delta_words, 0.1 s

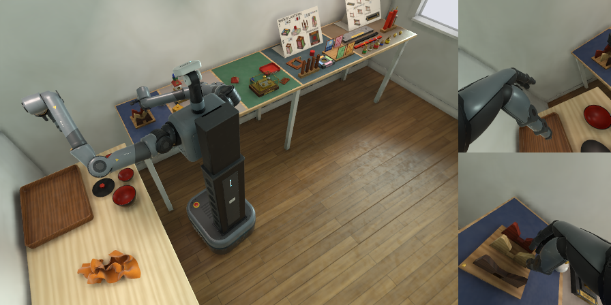R -641 1220 1393, 0 100 0, -51 0 86, 21, tips 17 28 124, 25 64 125, 6 66 125, -13 40 67. L -876 883 933, 0 100 0, 62 0 -78, 96, tips 17 13 122, 29 -106 123, 6 -107 125, -18 -107 121. Base. Camera 1300, -4 78 63, 100 5 0

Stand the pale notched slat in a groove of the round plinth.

R down 17 close 9t500505500i499493500m500495500r500500500 L right 0 B500500500
